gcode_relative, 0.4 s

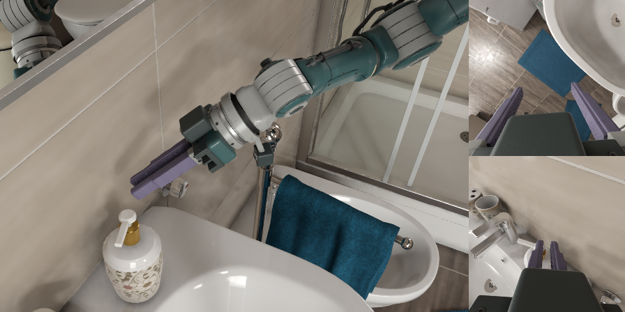R 528 -266 210, 80 -10 -59, -15 -99 -4, 11. L 397 295 232, 0 0 -100, 0 -100 0, 80. Camera 588 224 698, -27 -69 -67, -94 33 4

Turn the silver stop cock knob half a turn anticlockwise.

T1 G91 G1 X-48.4 Y-46.4 Z0.3 A7.7 B-5.3 C-12.1 S48.1
